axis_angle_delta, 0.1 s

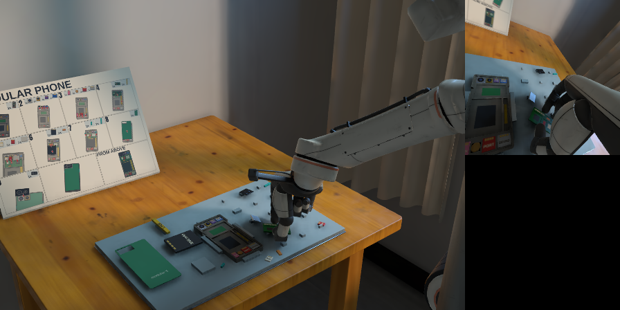R 473 153 765, 6 12 -99, 93 -37 1, 13, tips 24 42 155, 25 91 156, 9 62 96, -13 57 86, -29 56 78. Camera -494 671 1511, 82 -35 -45, -39 -92 0

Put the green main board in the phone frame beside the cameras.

position: 0.0 0.0 0.4; gripper: 0.0; thumb: 0.0 0.5 -0.2; index: 0.1 -0.5 -0.2; middle: 0.0 0.0 -0.4; ring: -0.1 0.1 -0.4; little: 0.0 0.1 -0.3
